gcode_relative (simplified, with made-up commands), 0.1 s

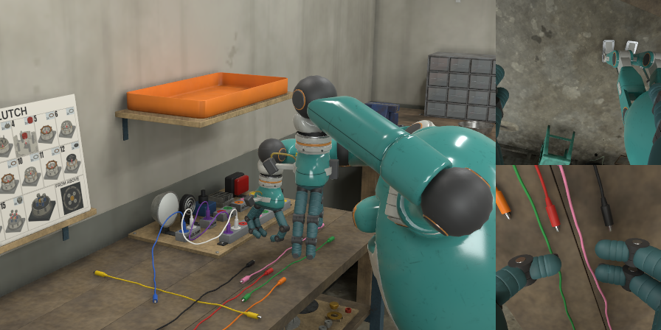R 439 -197 79, 4 6 -100, 86 -51 0, 27, tips 0 -23 130, 12 21 131, -12 22 131. L 233 370 325, 0 0 -100, 0 -100 0, 126, tips 0 75 145, 12 -74 147, -12 -74 147. Base. Camera 58 1483 752, 24 -93 -26, -97 -25 0

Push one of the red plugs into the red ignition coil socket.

T1 G91 G1 X-2.0 Y8.8 Z-4.2 A-3.4 B1.7 C2.4 S27.2
